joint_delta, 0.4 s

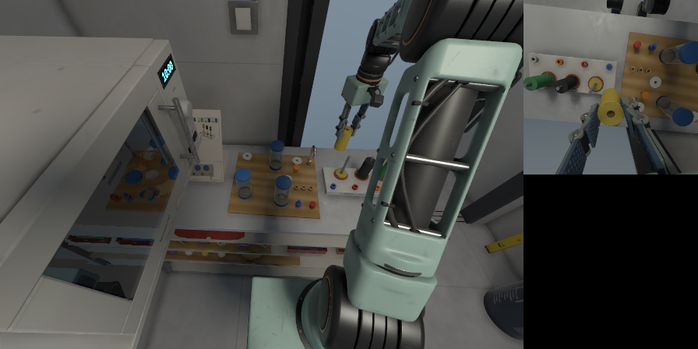R joints 11 32 -3 86 2 62 -35, 560 -116 280, 0 0 -100, -36 93 0, 37. Torso joints 392. Base. Camera -6 139 760, 61 3 -79, 5 -100 0

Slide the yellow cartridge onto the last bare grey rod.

R549563496469505467446498 B500500500
